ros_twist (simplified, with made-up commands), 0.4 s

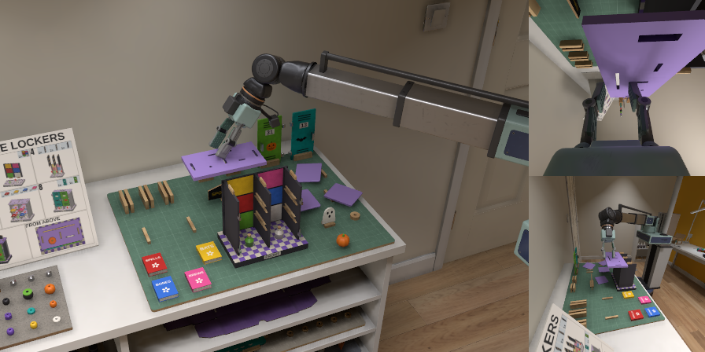R 679 690 238, 1 57 -82, -100 1 -1, 38. Base. Camera -616 1138 1095, 75 -33 -57, -39 -92 1

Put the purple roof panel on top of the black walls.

twist: {linear: {x: -0.139, y: -0.110, z: 0.008}, angular: {x: 0.02, y: 0.02, z: 0.00}}
gripper: {position: 0.028}
cmd_vel: {linear: {x: 0.000, y: 0.000}, angular: {z: 0.000}}
